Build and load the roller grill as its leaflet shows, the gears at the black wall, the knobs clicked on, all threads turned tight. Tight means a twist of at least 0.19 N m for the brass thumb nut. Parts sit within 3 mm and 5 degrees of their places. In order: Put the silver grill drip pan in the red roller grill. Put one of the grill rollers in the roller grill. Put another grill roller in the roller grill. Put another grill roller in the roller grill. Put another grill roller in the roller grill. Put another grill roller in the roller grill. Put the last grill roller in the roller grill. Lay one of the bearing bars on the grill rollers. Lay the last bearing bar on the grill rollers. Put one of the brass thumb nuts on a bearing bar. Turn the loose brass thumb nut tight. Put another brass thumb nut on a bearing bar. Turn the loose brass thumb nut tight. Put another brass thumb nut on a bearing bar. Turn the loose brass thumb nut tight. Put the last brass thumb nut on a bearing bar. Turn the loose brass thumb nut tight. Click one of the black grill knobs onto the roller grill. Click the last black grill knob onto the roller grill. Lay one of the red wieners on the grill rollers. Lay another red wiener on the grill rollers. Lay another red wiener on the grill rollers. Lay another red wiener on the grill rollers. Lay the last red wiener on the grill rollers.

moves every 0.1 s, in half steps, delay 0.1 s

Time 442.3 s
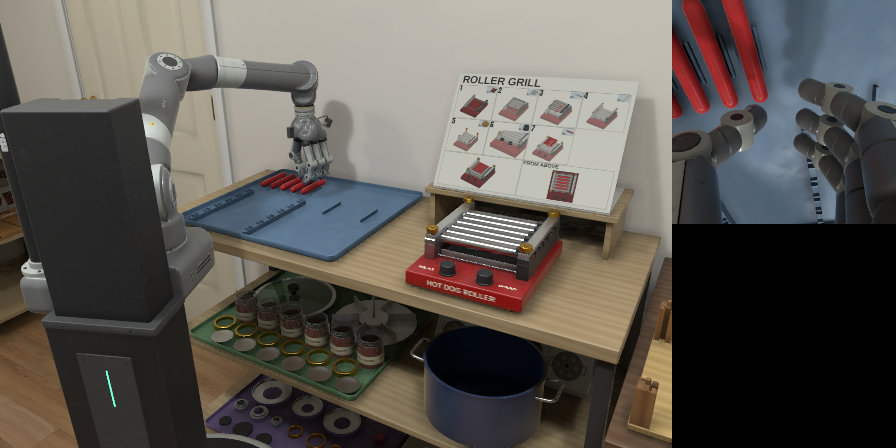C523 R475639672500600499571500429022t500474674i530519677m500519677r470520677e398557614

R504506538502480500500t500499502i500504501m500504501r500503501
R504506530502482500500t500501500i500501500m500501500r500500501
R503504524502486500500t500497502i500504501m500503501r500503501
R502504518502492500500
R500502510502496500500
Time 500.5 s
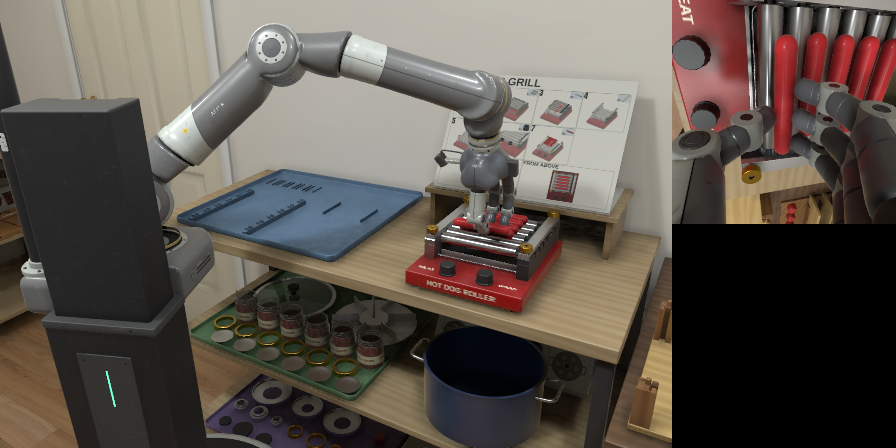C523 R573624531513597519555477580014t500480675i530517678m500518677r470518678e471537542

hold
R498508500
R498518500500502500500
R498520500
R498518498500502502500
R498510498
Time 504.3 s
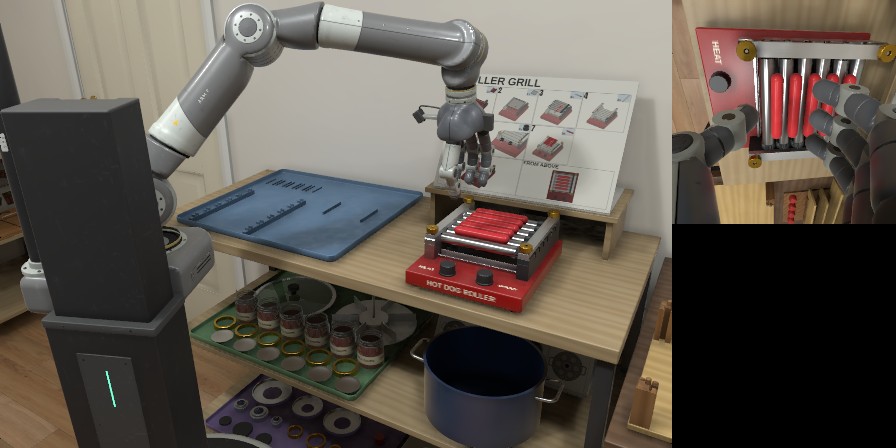C523 R561603542506599509557489581050t500463676i530535678m500536678r470535678e459528549

R487442535486500511500
R493464524491500508500
R496486509
R498496502
hold
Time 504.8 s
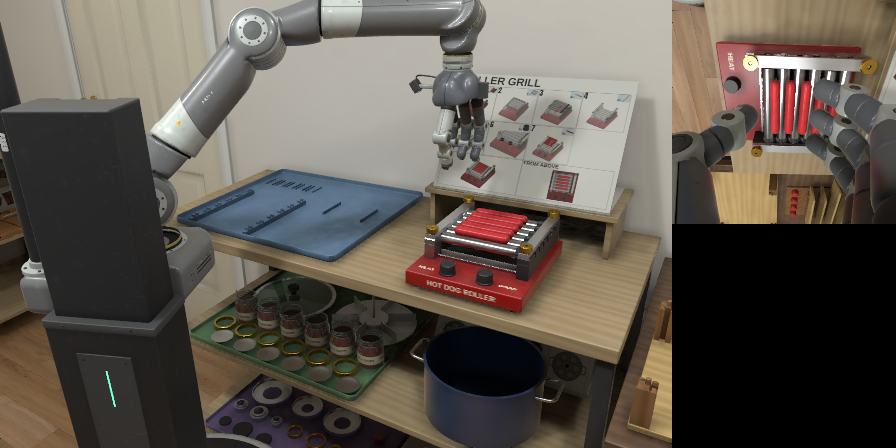C523 R559592549500600500558500582050t500462676i530535678m500536678r470536678e460530553

hold
hold
hold
hold
hold
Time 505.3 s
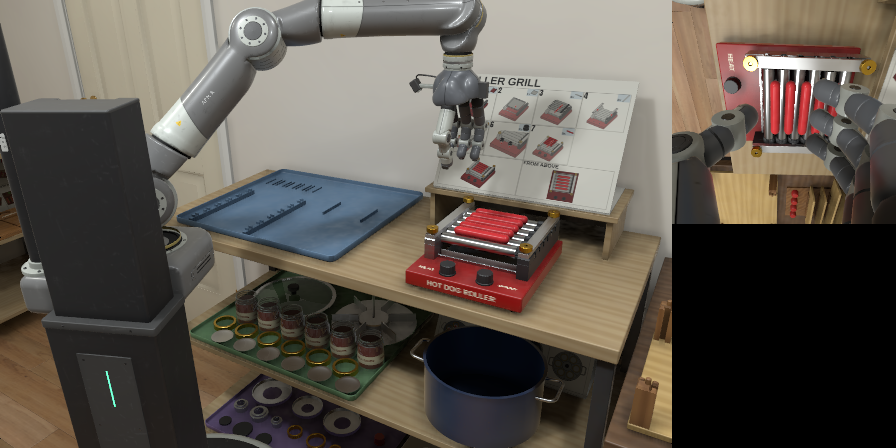C523 R559592549500600500558500582050t500462676i530535678m500536678r470536678e460530553

hold
hold
hold
hold
hold
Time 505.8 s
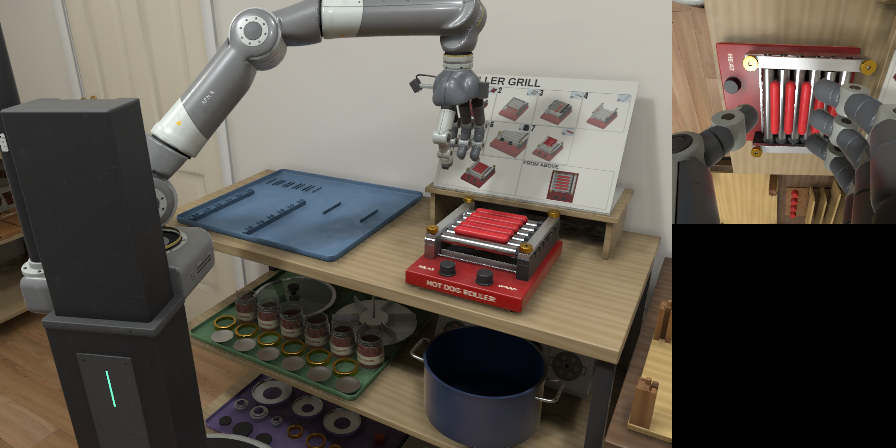C523 R559592549500600500558500582050t500462676i530535678m500536678r470536678e460530553

done
